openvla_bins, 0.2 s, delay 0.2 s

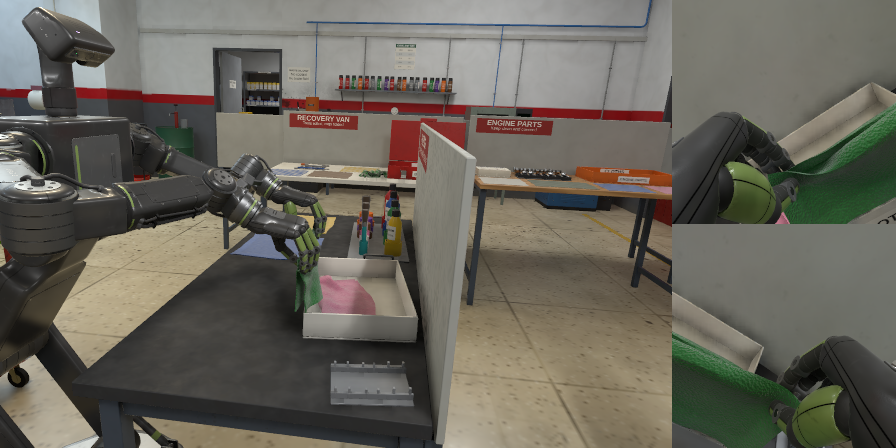R -68 80 905, 29 90 32, 96 -26 -11, 1, tips 18 45 121, 21 62 126, 3 60 126, -12 53 122, -27 55 109. L -62 27 1108, 29 95 14, -95 28 11, 3, tips 17 -44 121, 20 -62 126, 3 -61 126, -13 -55 122, -27 -57 109. Base. Camera 481, 4 -97 -25

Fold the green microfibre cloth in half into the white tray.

150 126 140 128 130 122 0 128 128 128 128 128 128 128 128 128 128 128 128 128 128 128 149 126 140 128 128 123 0 128 128 128 128 128 128 128 128 128 128 129 128 128 128 128 128 128 128
